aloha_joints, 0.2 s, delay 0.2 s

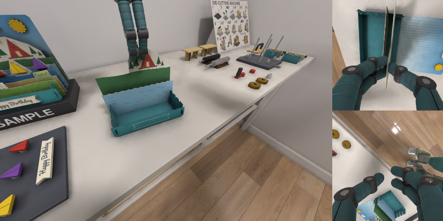R joints 100 72 -67 107 106 -97 -124, 436 -218 273, 0 0 -100, -100 -7 0, 11, tips 0 -14 146, 12 13 147, -12 13 146. L joints 87 55 -67 102 95 -89 -79, 451 138 151, -7 -6 -100, 80 60 -10, 0, tips 0 7 144, 12 -6 146, -12 -7 146. Torso joints 472. Base. Head 11 43. Camera 189 16 229, 72 14 -68, 19 -98 0
[1.521, 0.968, -1.176, 1.773, 1.660, -1.560, -1.375, 0.00, 0.000, 0.007, 0.144, 0.012, -0.006, 0.146, -0.012, -0.007, 0.146, 1.747, 1.250, -1.178, 1.873, 1.848, -1.693, -2.170, 0.08, 0.000, -0.014, 0.146, 0.012, 0.013, 0.147, -0.012, 0.013, 0.146, 0.472, 0.000, 0.000, 0.000, 0.193, 0.748]

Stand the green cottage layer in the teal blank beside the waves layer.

[1.491, 0.958, -1.188, 1.773, 1.627, -1.534, -1.378, 0.00, 0.000, -0.005, 0.138, 0.012, 0.005, 0.141, -0.012, 0.002, 0.142, 1.747, 1.250, -1.178, 1.873, 1.848, -1.693, -2.170, 0.08, 0.000, -0.014, 0.146, 0.012, 0.014, 0.147, -0.012, 0.012, 0.146, 0.472, 0.000, 0.000, 0.000, 0.194, 0.748]
